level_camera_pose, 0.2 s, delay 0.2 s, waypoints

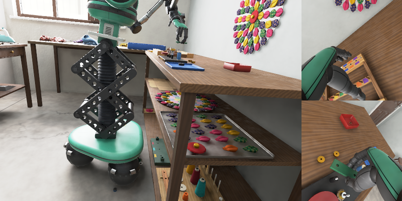R 197 -13 1248, -1 100 1, 62 1 -79, 21, tips 14 29 124, 23 64 125, 6 65 125, -10 42 56, -22 42 51. L 198 -135 1588, 0 100 0, -100 0 -10, 96, tips 15 12 123, 21 -106 124, 4 -106 125, -13 -107 122, -28 -104 102. Base. Camera 916, 3 31 95, 100 -9 0
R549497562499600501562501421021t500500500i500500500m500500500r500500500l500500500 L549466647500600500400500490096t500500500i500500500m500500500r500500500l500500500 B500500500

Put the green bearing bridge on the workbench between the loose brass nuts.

R569509556500600500599500483007t502518494i499489497m499493498l501499501 L550466647500600500400500490096
